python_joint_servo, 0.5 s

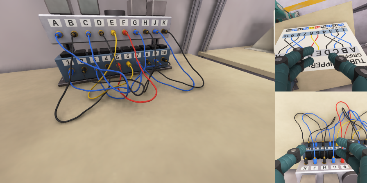R joints 127 70 -96 94 120 -92 -43, 458 -224 309, 1 1 -100, -1 100 1, 56, tips 0 -37 146, 12 36 147, -12 36 147. L joints 86 118 -44 109 122 -115 -84, 264 454 362, -1 1 -100, 30 95 1, 27, tips 0 22 146, 12 -21 147, -12 -21 147. Torso joints 478. Base. Head -20 35. Camera 190 -30 198, 77 -28 -58, -34 -94 0
right.servo_j([2.220, 1.228, -1.680, 1.641, 2.096, -1.610, -0.759])
right.gripper.move(0.056)
right.move_thumb(0.000, -0.037, 0.146)
right.move_index(0.012, 0.036, 0.147)
right.move_middle(-0.012, 0.036, 0.147)
left.servo_j([1.499, 2.058, -0.770, 1.903, 2.128, -2.009, -1.460])
left.gripper.move(0.027)
left.move_thumb(0.000, 0.022, 0.146)
left.move_index(0.012, -0.021, 0.147)
left.move_middle(-0.012, -0.021, 0.147)
torso.move(0.478)
base.move(0.000, 0.000, 0.000)
head.move(-0.350, 0.619)

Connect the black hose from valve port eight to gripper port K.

right.servo_j([2.251, 1.221, -1.684, 1.652, 2.125, -1.628, -0.723])
right.gripper.move(0.080)
right.move_thumb(0.000, -0.049, 0.146)
right.move_index(0.012, 0.048, 0.147)
right.move_middle(-0.012, 0.048, 0.147)
left.servo_j([1.499, 2.058, -0.770, 1.903, 2.128, -2.008, -1.460])
left.move_index(0.012, -0.021, 0.146)
left.move_middle(-0.012, -0.022, 0.146)
